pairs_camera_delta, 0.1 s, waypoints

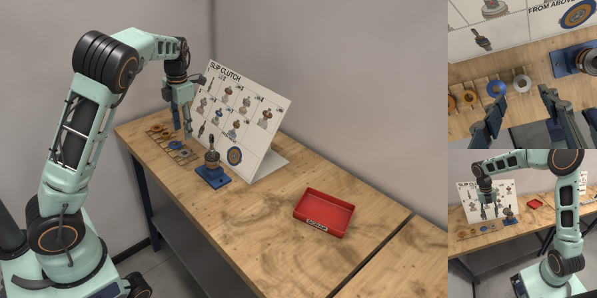R -142 -69 1060, 1 79 62, 61 49 -62, 60. Base. Camera 722, 0 -79 -61

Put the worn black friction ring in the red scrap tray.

position x=+20 y=-29 z=-61 rotation rx=-0.4 ry=-0.1 rz=-0.1 grip=+3 | base forward=+0 left=+0 turn_left=+0.0
